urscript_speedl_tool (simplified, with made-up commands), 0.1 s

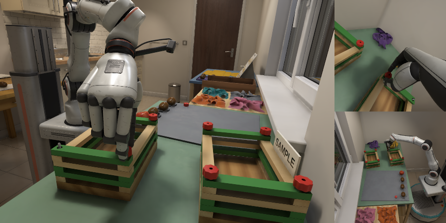R -81 215 392, 0 100 0, -1 0 -100, 14, tips 24 42 176, 22 91 178, 9 64 99, -14 59 88, -31 57 79. Base. Camera 347, 1 32 95, 100 -4 0

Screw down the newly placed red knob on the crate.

speedl(in_tool([0.000, 0.000, 0.000, 0.00, 0.00, 0.00]), a=5)
rq_move(228)
set_thumb([-0.071, 0.022, 0.000])
set_index([0.074, -0.021, 0.000])
set_middle([0.000, 0.000, 0.000])
set_ring([0.000, 0.000, 0.000])
set_little([0.000, 0.000, 0.000])
set_base([0.000, 0.000, 0.00])
